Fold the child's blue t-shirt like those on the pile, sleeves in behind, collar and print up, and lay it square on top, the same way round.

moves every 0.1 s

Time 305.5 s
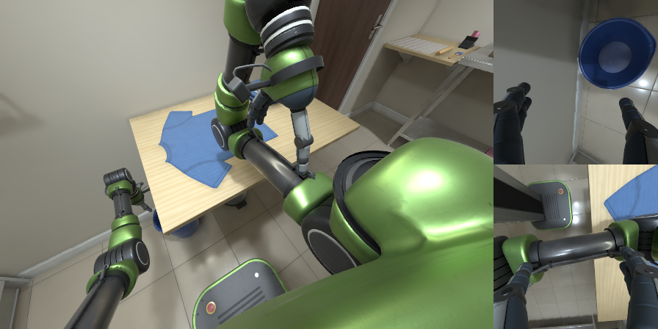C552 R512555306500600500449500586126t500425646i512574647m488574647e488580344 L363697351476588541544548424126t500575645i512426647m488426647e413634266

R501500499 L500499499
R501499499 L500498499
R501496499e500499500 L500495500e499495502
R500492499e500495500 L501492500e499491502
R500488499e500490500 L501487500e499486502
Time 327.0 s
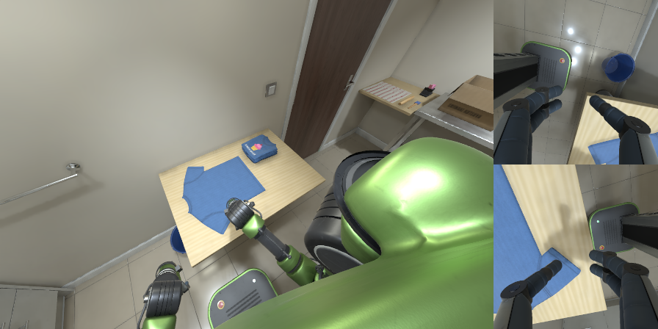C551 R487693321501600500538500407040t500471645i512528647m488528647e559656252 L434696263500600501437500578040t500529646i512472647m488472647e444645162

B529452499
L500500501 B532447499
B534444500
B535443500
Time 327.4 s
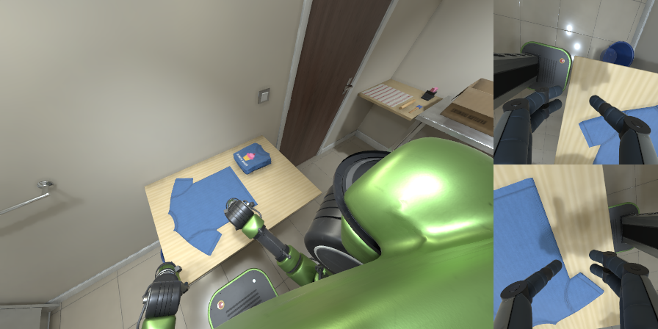C551 R486693320501600500538500408040t500471645i512528647m488528647e558656250 L433696262500600500437500578040t500529646i512472647m488472647e443645159

B534444500
B532446499
B529450499
B526457499
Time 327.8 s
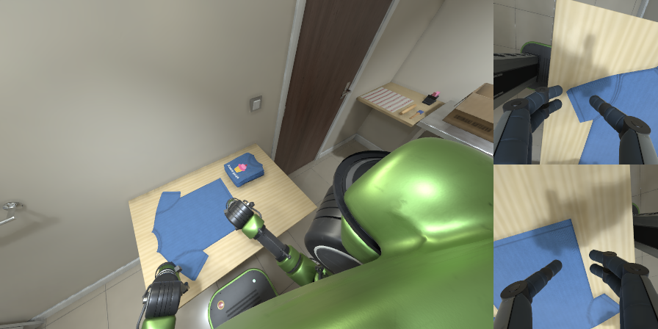C552 R486693319500600499538499408040t500471645i512528647m488528647e557656249 L433696261500600500437500578040t500529646i512472647m488472647e443645158

B522465500
B516474500
B510483500
hold
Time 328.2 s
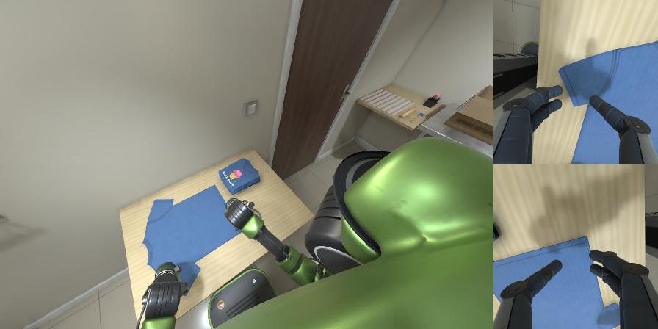C552 R485693319500600499538499408040t500471645i512528647m488528647e558656251 L433696261500600500437500578040t500529646i512472647m488472647e444645159

hold
hold
hold
hold
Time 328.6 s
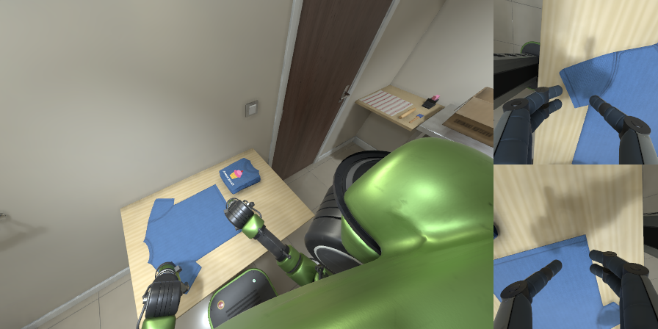C551 R486693320501600500538500408040t500471645i512528647m488528647e560656254 L433696262500600501437500578040t500529646i512472647m488472647e446645163

hold
R501505501500499500500t500504500i500496500m500496500 L501503501t500496500i500504500m500504500
R501509499t500504499i500496499m500496499 L501507499500501500500t500493498i500506499m500506499
R501514498500498500500t500514496i500489497m500489497 L500512497t500497500i500503500m500503500
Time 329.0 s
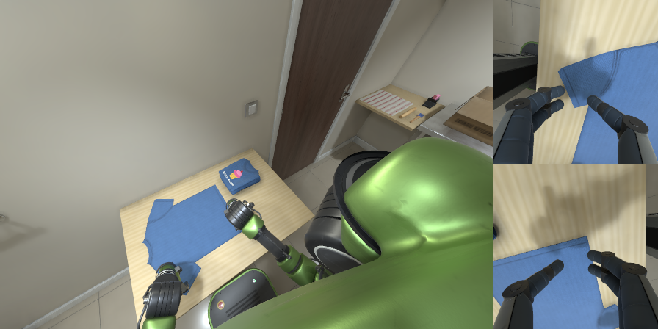C551 R486695320501600500539500408033t500475645i512525646m488525646e559656252 L433697261500600500438500578031t500525645i512476646m488476646e445645161

R501517497500497500500t500503499i500497499m500497499 L500515496500501500500t500493498i500506498m500506498
R501520497500497500500t500510497i500492498m500492498 L500517497500502500500t500501501i500499500m500499500
R501522498500496500500t500495503i500503502m500503502 L500518497
R501523498500496501500 L500519498500502500500i500498501m500498501
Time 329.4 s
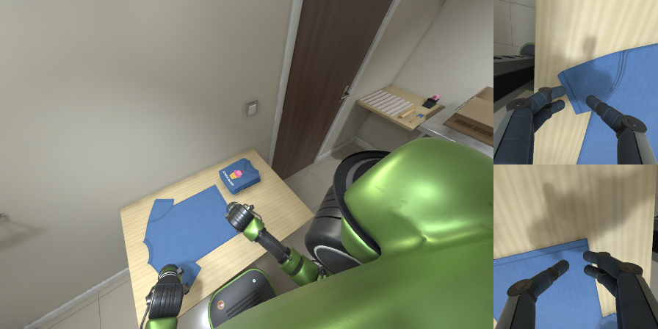C551 R486701319501600500542499409024t500480644i512520646m488520646e561655252 L433703261500600500439500579031t500524645i512477646m488477646e446644161

R501523499500496501500t500493502 L500520498500502500500
R501522498500497501500 L500519497
R501521498500497500500t500499500i500501500m500501500 L501517497500502500500
R501518498500497500500 L501515497
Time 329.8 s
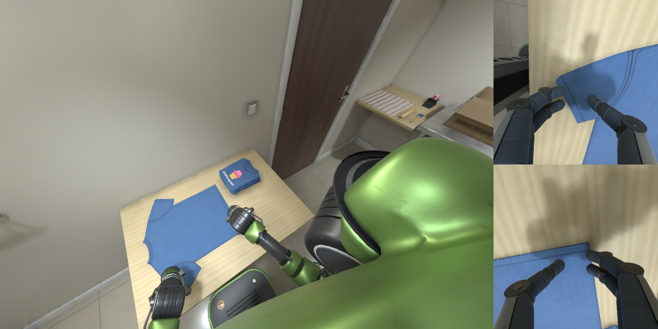C551 R486709319500600500546500411031t500475645i512523647m488523647e562655250 L433709260500600500441500581032t500525646i512476646m488476646e446644160

R501515498 L500513498
R500510499 L500509499
hold
hold
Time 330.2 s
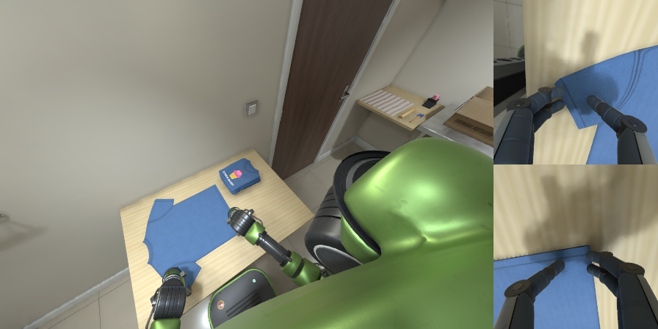C551 R486712318500600499547499412031t500475646i512523647m488524647e562655250 L433712260500600500441500581032t500525646i512476647m488476647e446644160

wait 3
R500501500 L500501499
R501502500 L500502499
R501504500 L500504499
R501504500 L500505499
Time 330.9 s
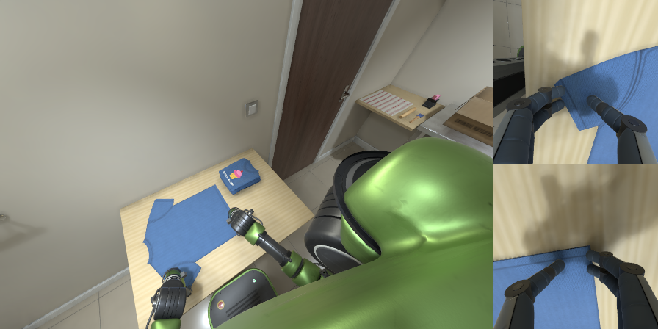C551 R486713318500600500547500412031t500475646i512523647m488524647e562655250 L433713259500600500441500581032t500525646i512476647m488476647e446644160

R501505500 L500505499
R501505500 L500505499
R501505500 L500505499
R500504500 L500504499
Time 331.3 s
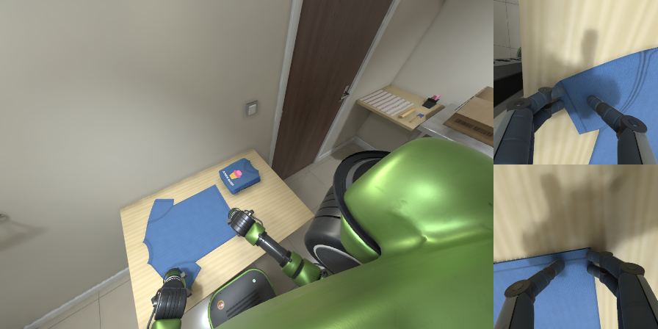C551 R487715319500600499547499412031t500475646i512523647m488524647e562655250 L433714259500600500441500581032t500525646i512476647m488476646e447644160

L500503500
R500501500
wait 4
R500501499 L500501500
R500502499
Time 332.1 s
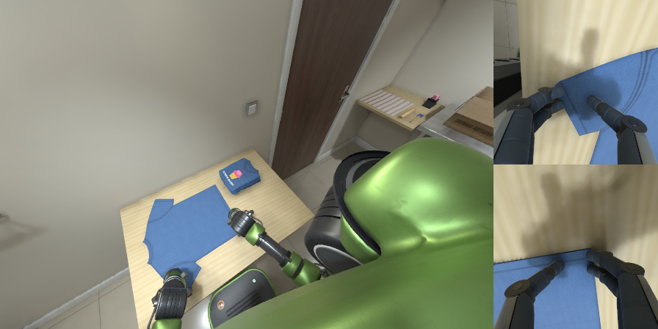C551 R487715319500600500547500412031t500475646i512523647m488524647e562655250 L433715259500600500441500581032t500525646i512476646m488476646e447644160

L500502500
R500502500
Lm500499500
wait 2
Rm500499500 Lt500498500i500502500m500502500
R500501501t500506499i500495499m500495499 L499501501t500493498i500505499m500505499
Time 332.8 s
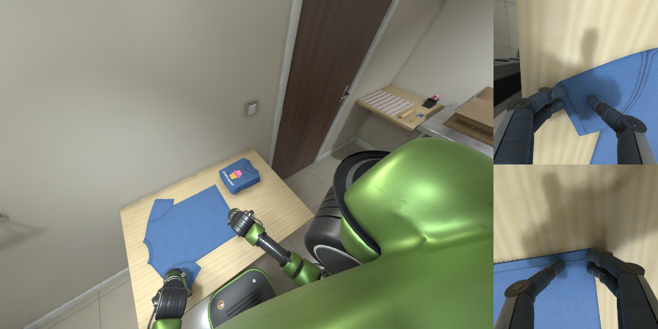C551 R486715319500600500547500412031t500475645i512523647m488523647e562655250 L433715259500600500441500581030t500524645i512477646m488477646e447644161

R499501502t500515494i500488496m500488496 L498501502t500482493i500514496m500513496
R499501503t500525489i500480493m500481493 L498501503t500473487i500521492m500521492
R499501503t500526487i500478492m500478492 L498500503t500475487i500521491m500521492
R499500503t500518491i500484494 L499500503t500485493i500515495m500515495
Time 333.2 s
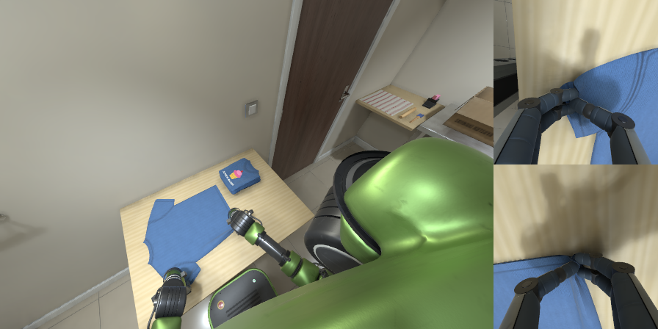C551 R486716319500600499547499412000t500495638i512507642m488508642e562655250 L432716260500600500441500581000t500500635i512495640m488495640e448644161

R499500503t500511496i500489496m500489496 L499500502t500495500i500507499m500507499
R499500503t500509497i500491497m500490497 L499500502t500497501i500505499
R499500503 L498500502t500497501i500505499m500505499
R499500503t500512495i500488496m500487495 L498500502i500504499m500504499
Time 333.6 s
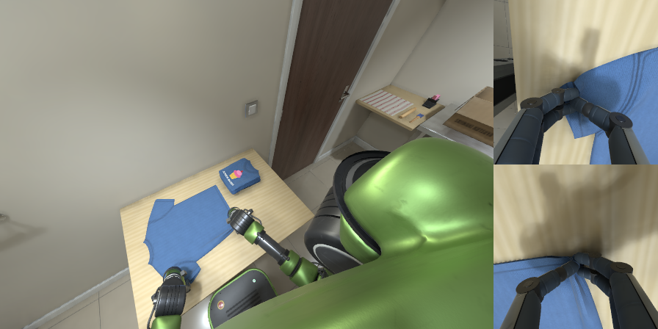C551 R486716320500600499547499412000t500495639i512507643m488508643e561655251 L431716261500600500441500581000t500501639i512495643m488495642e448645162

R499499503i500488495 L498500502t500497500m500504499
R499500502t500515492i500486493m500484493 L499500502t500495499i500507498m500506498
R499500502t500517491i500484492m500482492 L499500502t500495498m500507497
R499500502 L499500502m500507497
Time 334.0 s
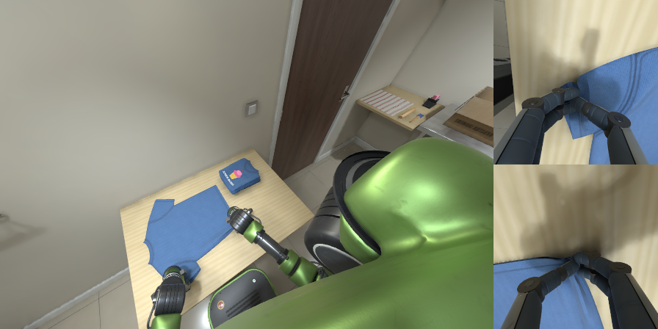C551 R485716321500600500547500412000t500496640i512506644m488508644e560655251 L431716262500600500441500581000t500500639i512495644m488495643e449645163

R499500502t500516491i500485493m500483492 Lt500496499i500506498m500506498
Rt500515491 L499500501t500498500i500504498m500504499
Rt500514493i500486494m500484493 Lt500499501i500503499m500503500
R500500500t500516491i500484493m500483492 Lt500497499i500506498m500505498
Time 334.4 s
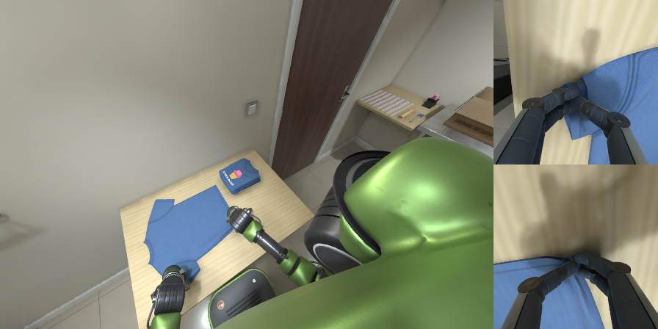C551 R485716322500600500547500412000t500496641i512506644m488508645e560656251 L431716262500600500441500581000t500501641i512495644m488495644e449645163

Rt500519489i500483491m500481490 Lt500487493i500513494m500513494
Rt500520488i500482490m500480490 Lt500481487i500519490m500519490
L500500501
Li500518490
hold
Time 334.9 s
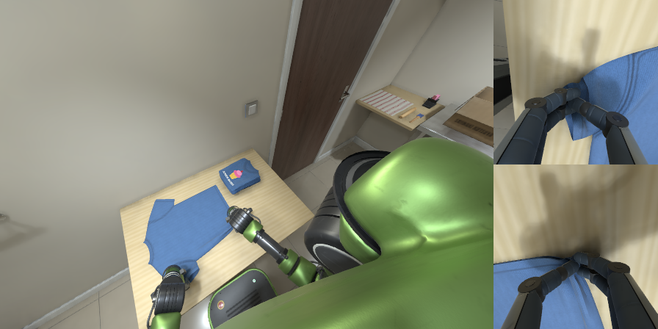C551 R485716322500600500547500412000t500496640i512506644m488508645e560656252 L431716262500600500441500581000t500498639i512498643m488498643e449646163

hold
hold
R500500500
hold
R499500501
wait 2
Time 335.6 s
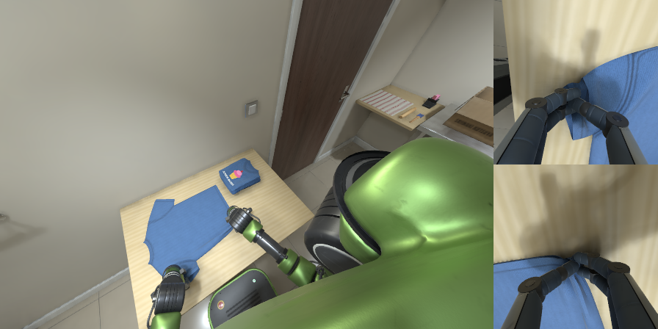C551 R485716322500600500547500412000t500496640i512506644m488508645e559656252 L431716262500600500441500581000t500498639i512499643m488498643e449646163

hold
R500499500 L500497500
R500497500 L500495500
R500495501 L499492501
R500494501 L499490501
